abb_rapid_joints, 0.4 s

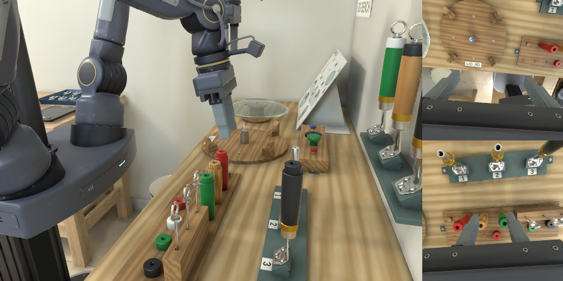R joints -21 35 12 91 -35 60 48, 497 -34 202, 20 -1 -98, -1 -100 0, 47. L joints -11 9 -11 86 -18 85 2, 428 294 321, 0 0 -100, 0 -100 0, 110. Torso joints 506. Base. Camera 637 -640 421, -26 89 -37, 96 27 -3
T_ROB_R: MoveAbsJ [-20.8,34.6,11.6,91.0,-35.3,59.9,48.0], vmax, fine, tool0;
T_ROB_R: g_MoveTo 46.5;
T_ROB_L: MoveAbsJ [-11.0,9.5,-10.6,85.9,-18.3,85.2,2.2], vmax, fine, tool0;
T_ROB_L: g_MoveTo 110.0;
Set_torso [505.8];
Set_base [0.0,0.0,0.0];

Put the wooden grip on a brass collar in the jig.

T_ROB_R: MoveAbsJ [-26.1,39.6,9.0,99.4,-39.6,49.5,59.4], vmax, fine, tool0;
Set_base [-0.1,-0.1,0.0];
